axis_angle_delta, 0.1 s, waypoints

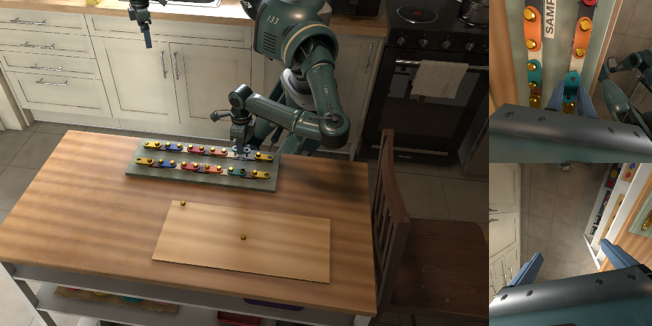R 525 -185 269, 0 0 -100, 0 100 0, 110. L 314 299 72, 0 0 -100, -53 -85 0, 25. Base. Camera 639 1299 1043, -23 -67 -71, -95 32 0

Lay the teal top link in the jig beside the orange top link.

right position: 0.0 0.0 0.0
left position: 0.0 -0.6 -0.8; rotation: 0.03 0.00 1.00 4.1; gripper: 0.0
base: 0.0 0.0 0.0
